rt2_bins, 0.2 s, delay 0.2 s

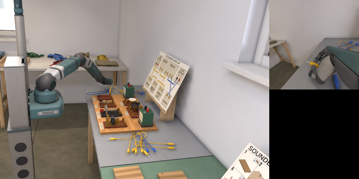R 623 603 39, 2 76 -65, 100 -1 2, 0, tips 17 36 105, 18 57 108, 6 45 62. Base. Camera -13 -1443 755, 39 86 -33, 92 -39 7

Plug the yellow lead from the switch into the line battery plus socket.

0 129 126 131 128 128 127 255 128 128 128 128 128 128 128 128 128 128 128 128
